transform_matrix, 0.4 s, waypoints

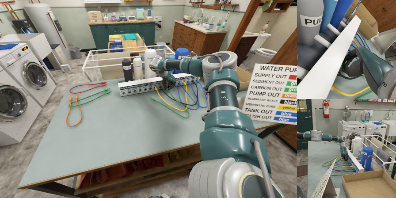R 547 -527 899, 2 4 -100, -31 -95 -4, 9, tips 15 34 124, 24 58 125, 6 59 124, -10 42 56, -22 42 51. Base. Head -36 43. Camera 121 -54 1373, 59 -43 -68, -59 -81 0
matrix: 0.950 -0.313 0.015 0.547 -0.314 -0.949 0.039 -0.527 0.002 -0.042 -0.999 0.899; gripper: 0.009; thumb: 0.015 0.034 0.124; index: 0.024 0.058 0.125; middle: 0.006 0.059 0.124; ring: -0.010 0.042 0.056; little: -0.022 0.042 0.051
base: 0.000 0.000 0.000
head: -0.627 0.749

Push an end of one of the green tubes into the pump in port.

matrix: 0.950 -0.313 0.017 0.553 -0.313 -0.949 0.039 -0.529 0.004 -0.042 -0.999 0.899; gripper: 0.000; thumb: 0.016 0.046 0.120; index: 0.022 0.052 0.123; middle: 0.006 0.054 0.122; ring: -0.011 0.043 0.056; little: -0.021 0.041 0.051
base: 0.000 -0.001 -0.001
